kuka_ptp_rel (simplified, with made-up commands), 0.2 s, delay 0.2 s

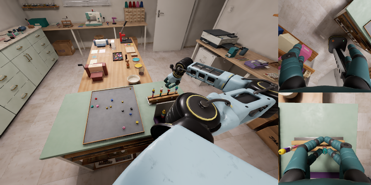R joints 97 133 -104 112 -106 63 -67, 239 -641 137, 28 -25 -93, -66 -75 0, 0, tips 19 -8 130, 19 5 130, -19 14 131, -19 -13 131. L joints 123 70 -96 109 -71 110 -49, 402 318 359, 0 0 -100, 0 -100 0, 112, tips 19 66 131, 19 -66 131, -19 -66 131, -19 66 131. Torso joints 739. Base. Head -54 46. Camera 98 -66 620, 40 -57 -72, -81 -58 0

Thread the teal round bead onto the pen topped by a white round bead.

R: PTP_REL {A1 -0.90, A2 0.12, A3 4.88, A4 0.87, A5 2.30, A6 3.73, A7 -0.32}
R: GRIP(33.3)
R: SET_thumb({thumb_x 0.0, thumb_y -4.8, thumb_z 0.0})
R: SET_index({index_x 0.0, index_y 6.4, index_z 0.0})
R: SET_middle({middle_x 0.0, middle_y 5.7, middle_z -0.1})
R: SET_ring({ring_x 0.0, ring_y -5.3, ring_z 0.0})
